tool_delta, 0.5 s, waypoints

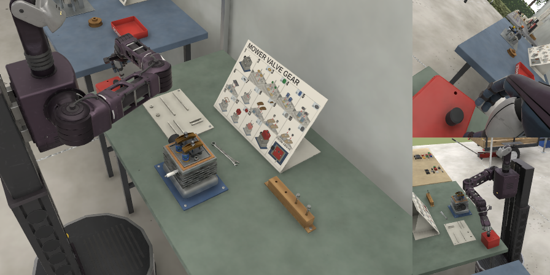R -334 950 1323, 0 100 -1, -51 1 86, 38, tips 13 14 105, 20 65 105, 5 65 105, -9 33 56, -18 33 50. Base. Camera 1080, 1 70 71, 100 -1 0

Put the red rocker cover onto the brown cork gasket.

R515504524500499500501t500500500i500500500m500500500r500500499l500500500 B500500500
